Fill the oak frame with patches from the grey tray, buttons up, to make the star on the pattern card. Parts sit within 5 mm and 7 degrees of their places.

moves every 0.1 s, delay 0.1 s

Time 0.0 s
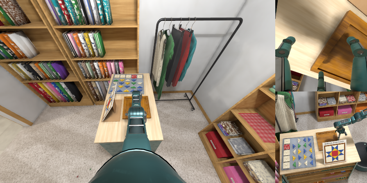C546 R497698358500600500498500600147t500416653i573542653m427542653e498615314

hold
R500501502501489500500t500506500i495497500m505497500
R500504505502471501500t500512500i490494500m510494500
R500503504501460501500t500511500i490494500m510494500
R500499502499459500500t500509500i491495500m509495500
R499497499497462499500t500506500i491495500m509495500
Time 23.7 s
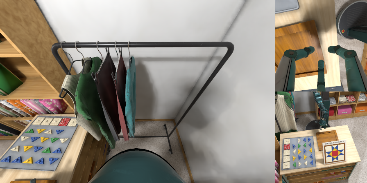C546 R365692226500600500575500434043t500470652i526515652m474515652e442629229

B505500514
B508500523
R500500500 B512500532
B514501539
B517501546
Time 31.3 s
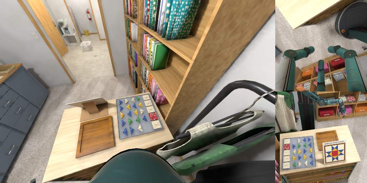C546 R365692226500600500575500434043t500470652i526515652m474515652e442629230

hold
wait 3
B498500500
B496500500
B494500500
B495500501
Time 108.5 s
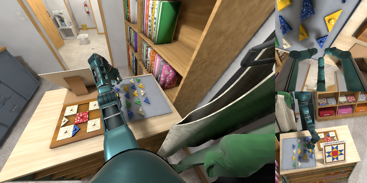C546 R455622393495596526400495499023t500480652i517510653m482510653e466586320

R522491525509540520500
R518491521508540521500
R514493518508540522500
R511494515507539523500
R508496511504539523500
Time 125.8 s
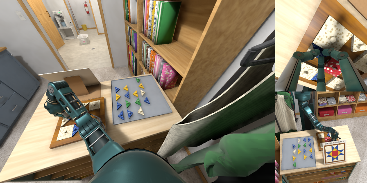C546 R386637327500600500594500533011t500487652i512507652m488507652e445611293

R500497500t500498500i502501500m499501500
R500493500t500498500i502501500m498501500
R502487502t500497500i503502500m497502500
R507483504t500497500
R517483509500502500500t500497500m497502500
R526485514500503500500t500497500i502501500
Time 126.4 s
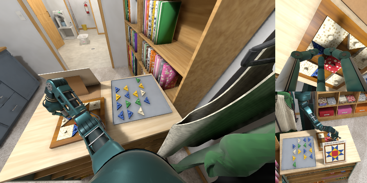C546 R388632327500600500594500533018t500483652i516509652m485509652e445609295

R533491518500503500500
R535496519500504500500t500499501
R527499514
R517500509m500500501
R507500504500501500500
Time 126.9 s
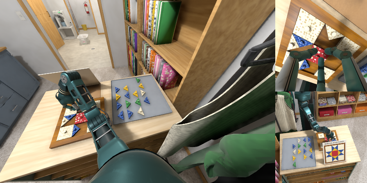C546 R403628335500600500596500528023t500480653i517510652m483510652e452611300

hold
R500500500
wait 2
R500501500
Re500498499
hold
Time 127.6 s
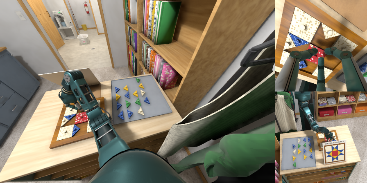C546 R405628337500600500596500527023t500480653i517510652m483510653e454611301

Re502495498
Re503494497
R500500500500500500500e503492496
Re503492496
Re504491495
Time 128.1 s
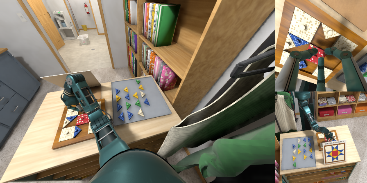C546 R405634337500600500596500527023t500480653i517510652m483510653e455614299

R500501500e504490495
Re504489495
Re504489495
Re504488495
Re504488495
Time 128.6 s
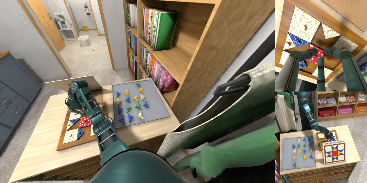C546 R405644337500600500596500527023t500480653i517510652m483510653e457619296

Re504487495
Re504487495
Re504486495
Re504485495
Re503486496
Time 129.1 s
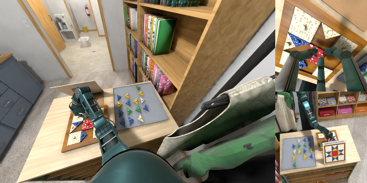C546 R405655336500600500596500527023t500480653i517510652m483510653e459623294

R500499500e503489497
Re502491498
Re502492498
hold
R500499500e501495499
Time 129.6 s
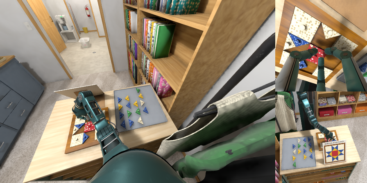C546 R405664336500600500596500527023t500480653i517510652m483510653e461626292

hold
hold
hold
hold
R506499503
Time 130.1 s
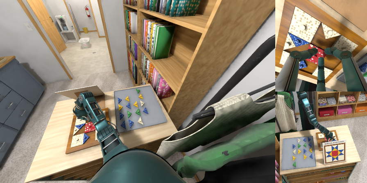C546 R405666336500600500596500527023t500480653i517510652m483510653e461626291

R513499507500501500500
R525499514500503500500
R537500520500505500500
R549500526500507500500
R555499530500507500500
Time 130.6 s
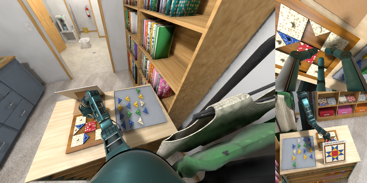C546 R415665342500600500597500523023t500480653i517510652m483510653e466628293

R558499532499507500500
R558500532500507499500
R557500532500508499500
R557501532500508499500
R558503532500507500500
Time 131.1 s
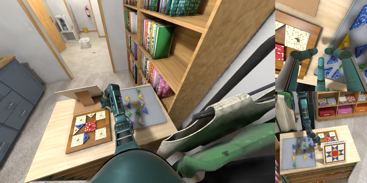C546 R445665358500600500600500509023t500480653i517510652m483510653e481628300

R557507531500507500500
R551512528500507500500
R544514524501506499500
R531513517501504499500
R519510510
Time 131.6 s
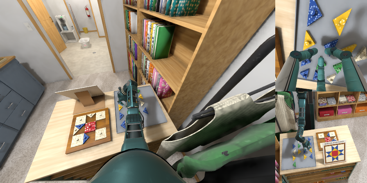C546 R473670374500600499600500496023t500480653i517510652m483510653e495622308

R508505505
hold
hold
R500500499500501500500
hold
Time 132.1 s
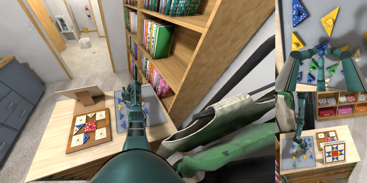C546 R478673377500600500600500495023t500480653i517510652m483510653e498620310

R500500500500500500500
hold
R500501500t500504500i499499501m503498500
R500507500t500506500i494496501m505497500
R499512500t500506500i496498501
R499510500t500505500i495497500m505497500
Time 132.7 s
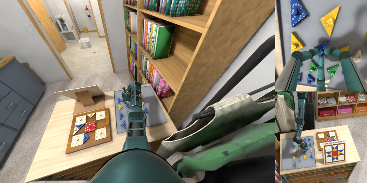C546 R479675377500600500600500494016t500484653i515509653m486508653e498620310

Rt500503499i496498498m504498498
Rt500506497i491495495m509495495
Rt500510494i486492491m514492491
R500497500t500512494i485491491m515491491
R500491500t500511494
R497484499
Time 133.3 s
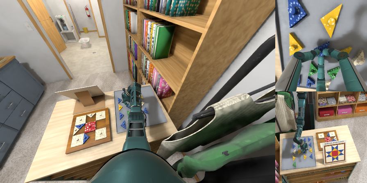C546 R478676377500600500600500494009t500488652i512507652m489506652e497620310

R493479497
R482479492500499500500
R469483486
R456489480500498500500
R448495477500498500500
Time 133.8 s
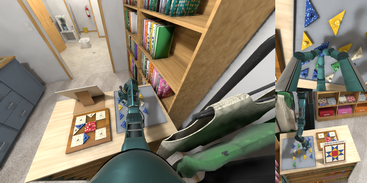C546 R471667373500600500600500495009t500488652i512507652m489506652e493622308

R443499475499498500500
R442500475499498500500
R443500475500497500500
R443500475
R443501475500498501500
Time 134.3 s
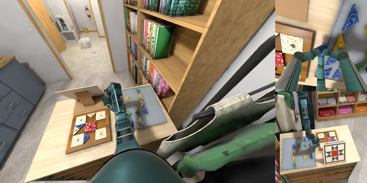C546 R441665361501600500600499500009t500488652i512507652m489506652e479627301

R444502475500498501500
R449503477500498500500
R457504480500498500500
R469504486
R481503492500499501500
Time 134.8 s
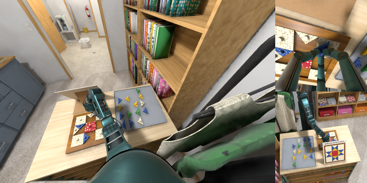C546 R413667348501600500600499503009t500488652i512507652m489506652e465626295

R492501497
R498500499
hold
hold
R500506500
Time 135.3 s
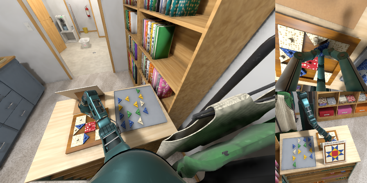C546 R408667346500600500600500504009t500488652i512507652m489506652e463625294

R500512500
R500512500
R500509500
R500507500
R500506501
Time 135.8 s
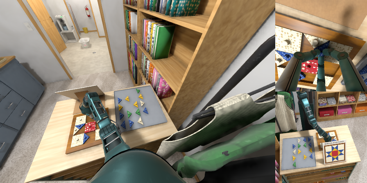C546 R408673346500600499600500504009t500488652i512507652m489506652e463626294

R500505501
R500504501
hold
hold
Rt500508496i489494494m511494494
R500502500t500503499i496498498m504498498
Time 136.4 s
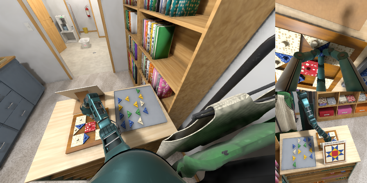C546 R408674346500600500600500504011t500487652i513507652m488507652e463626294

R500501500t500499500i501500500m499500500
R500500500t500499500i501501500m499501500
R500497500t500498500i501501500m499501500
R501493500t500498500i502501500m498501500
R503487501500501500500t500495500i504502500m496502500
R507483502500503500500t500495500m496502500
R517483506500508500500t500496500
R529486510500514500500
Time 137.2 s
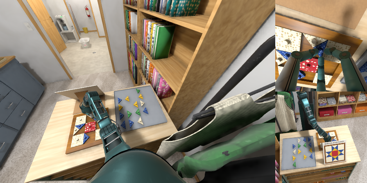C546 R409669347500600500600500502020t500482652i516509652m484509652e464626294

R540492516500519500500t500499500
R547497522500523500500
R548499529500526500500
R545499534500526499500
R541500538500526499500
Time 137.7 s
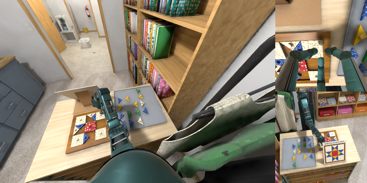C546 R430665357499600500594501466023t500480652i518510652m483510652e474630295

R537501542500526499500
R532504546500526500500
R527507548501526500500
R521511546501523499500
R515514542501520499500
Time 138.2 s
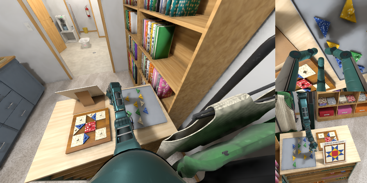C546 R449667379499600499567500426023t500480652i518510652m483510652e480623305

R509513530501514500500
R504510518502509500500
R501506508
hold
R499500500
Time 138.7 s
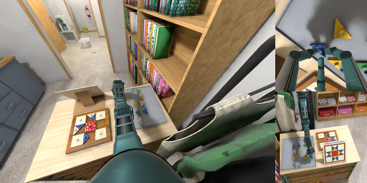C546 R454673393500600500548500412023t500480652i518510652m483510652e480610314

R499500500500500500500
hold
hold
hold
hold
R500507500t500504500i496498500m504498500
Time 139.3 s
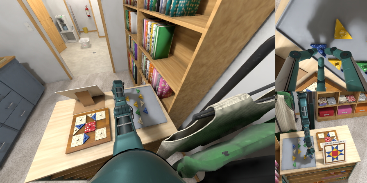C546 R454673393500600500548500412023t500480652i518510652m483510652e480610314

R500513500
R500511500t500505500i496498500m504498500
Rt500505500i496497500m504498500
R500501500t500504500i496498500m504498500
R500500500t500502499i497498498m503498498
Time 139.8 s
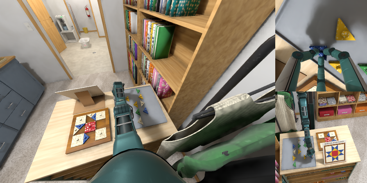C546 R454676394500600500548500412013t500485652i513508652m487508652e479609315

R500497500t500506496i492495495m509495495
R500491500t500510494i487492491m514492491
R498484497500498500500t500511495i487492492
R496480492500496500500t500510495
R490480482500491500500
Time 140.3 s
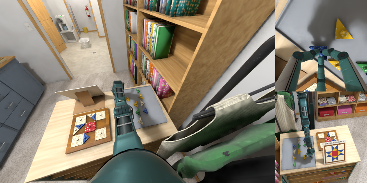C546 R454673393500600500549500413009t500487651i511506651m489506651e480611314

R484483471500486500500
R477489460499479500500
R471495452499475500500
R468499448499473500500
R466500448499472500500
